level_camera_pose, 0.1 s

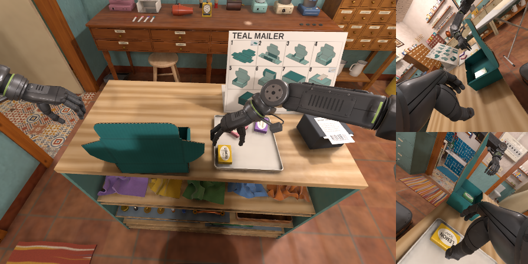R 93 468 349, -6 99 -10, -100 -6 3, 70, tips 13 -2 104, 20 81 106, 5 80 105, -9 34 55, -18 33 50. L -363 383 372, 13 99 4, -95 14 -27, 41, tips 13 -13 104, 18 -67 105, 4 -67 105, -11 -67 102, -23 -68 91. Base. Head 0 50. Camera 1375, 0 77 64, 100 0 0
R523617337494599490400494503070t500500500i500500500m500500500r500500500l500500500 L409596343513599504405514473041t500500500i500500500m500500500r500500500l500500500 B500500500 E500500

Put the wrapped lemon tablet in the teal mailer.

R524618337494599490400494503070 L409596343513599504405514473042t500500501i500500499l500500501
